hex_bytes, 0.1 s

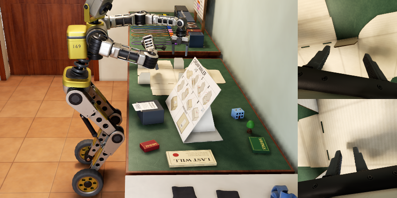R 72 864 2231, 29 93 22, 11 20 -97, 28. L 228 798 2318, 1 100 -1, 94 -1 -35, 80. Base. Camera 915, 1 44 90, 100 -3 0

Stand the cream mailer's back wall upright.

7C17DD85B7FB8267F7BED81780281182080871F47A800800800
